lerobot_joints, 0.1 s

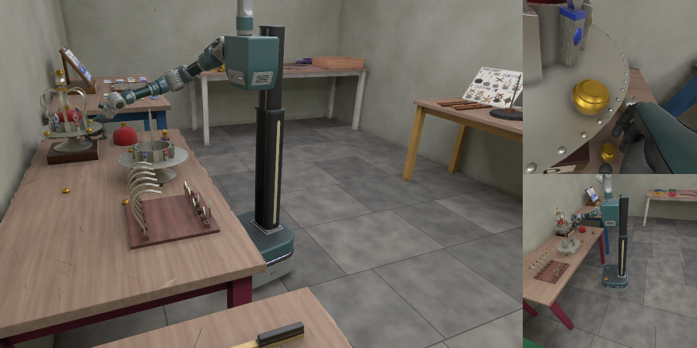R joints 38 51 -46 66 39 -45 64, 645 -428 749, 17 21 -96, 75 -66 -1, 23, tips 16 20 107, 16 73 108, 6 43 74, -10 40 66, -21 39 60. Torso joints 677. Base. Camera 910 1366 1308, -53 -75 -40, -82 57 3
{"j1.pos": 38.5, "j2.pos": 51.3, "j3.pos": -45.9, "j4.pos": 66.3, "j5.pos": 39.1, "j6.pos": -44.7, "j7.pos": 64.2, "grip.pos": 24, "thumb_x.pos": 16.2, "thumb_y.pos": 20.2, "thumb_z.pos": 106.5, "index_x.pos": 16.5, "index_y.pos": 73.2, "index_z.pos": 108.0, "middle_x.pos": 6.1, "middle_y.pos": 43.4, "middle_z.pos": 74.0, "ring_x.pos": -9.9, "ring_y.pos": 39.9, "ring_z.pos": 65.9, "little_x.pos": -21.0, "little_y.pos": 39.2, "little_z.pos": 59.6, "t1.pos": 676.5, "forward.pos": 0.0, "left.pos": 0.0, "turn_left.pos": 0.0}

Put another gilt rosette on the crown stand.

{"j1.pos": 38.3, "j2.pos": 50.6, "j3.pos": -46.0, "j4.pos": 64.8, "j5.pos": 38.8, "j6.pos": -43.7, "j7.pos": 63.9, "grip.pos": 24, "thumb_x.pos": 16.2, "thumb_y.pos": 20.3, "thumb_z.pos": 106.5, "index_x.pos": 16.5, "index_y.pos": 73.0, "index_z.pos": 107.9, "middle_x.pos": 6.1, "middle_y.pos": 43.8, "middle_z.pos": 73.5, "ring_x.pos": -9.9, "ring_y.pos": 39.8, "ring_z.pos": 65.8, "little_x.pos": -20.7, "little_y.pos": 39.2, "little_z.pos": 59.7, "t1.pos": 676.5, "forward.pos": -0.2, "left.pos": 0.0, "turn_left.pos": 0.0}
